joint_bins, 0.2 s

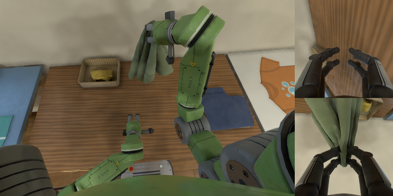R joints -12 -4 58 108 136 136 47, 544 -69 460, 77 28 -57, -24 96 14, 1, tips 18 -9 147, 18 7 146, -18 7 146, -18 -10 148. L joints -59 -44 29 108 -16 -83 88, 354 39 76, 71 -2 -70, -70 1 -71, 21, tips 18 19 146, 18 -18 146, -18 -19 146, -18 19 147. Torso joints 779. Base. Head -5 62. Camera 96 -5 807, 47 -4 -88, -9 -100 0

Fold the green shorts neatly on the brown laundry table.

128 128 128 128 128 128 128 0 128 128 128 128 128 128 128 128 128 128 128 128 128 127 127 130 125 131 137 74 128 136 128 128 120 128 128 120 128 128 136 128 128 128 128 128 128 128
